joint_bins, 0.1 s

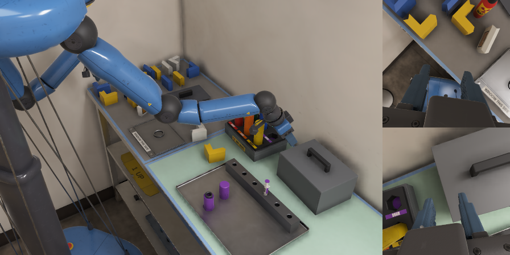R joints 64 35 64 10 -68 -19, 406 -804 175, 37 -39 -84, -73 -69 0, 38. L joints -32 6 119 -11 -107 27, 457 26 213, 34 0 -94, 0 -100 0, 50. Torso joints 825. Base. Camera -739 -946 1104, 71 33 -62, 40 -91 -3

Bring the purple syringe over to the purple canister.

132 131 121 139 130 110 102 128 128 128 128 128 128 134 128 128 128 128
